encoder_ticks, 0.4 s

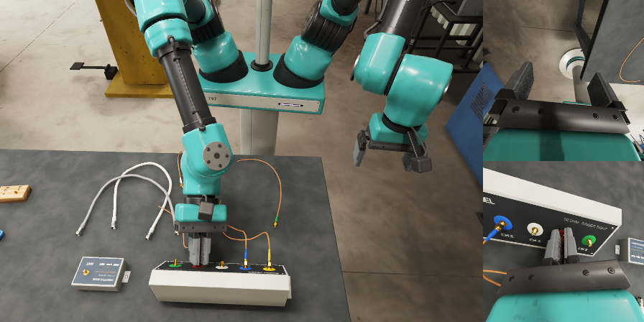R joints -15 56 82 60 -22 87, 802 -45 65, 81 9 -57, 34 -88 34, 7. L joints -2 26 112 -28 46 22, 566 315 149, 0 0 -100, 0 -100 0, 94. Camera 1048 82 633, -67 -10 -74, -14 99 -1
1875,2688,2985,2725,1797,3035,7,2031,2344,3325,1724,2571,2301,94

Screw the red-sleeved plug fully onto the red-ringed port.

1876,2688,2982,2739,1797,3579,0,2031,2345,3325,1724,2571,2301,94
